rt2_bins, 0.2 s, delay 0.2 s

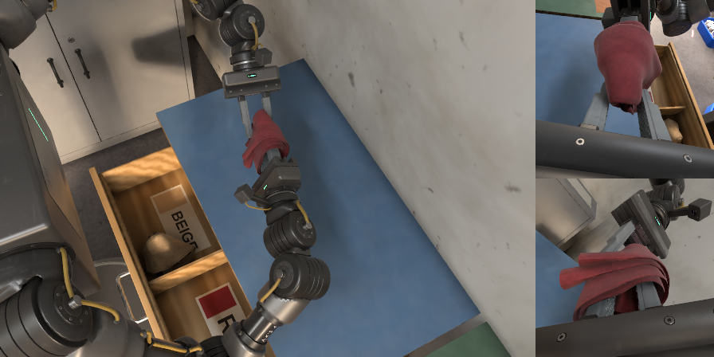R 507 -13 1051, 21 98 0, 36 -7 93, 23. L 510 20 1042, -18 -82 -54, -98 21 1, 31. Base. Camera 242 -523 1926, 23 43 -87, 91 -42 4

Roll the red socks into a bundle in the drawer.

0 128 128 128 128 128 128 226 128 128 128 129 128 129 212 128 128 128
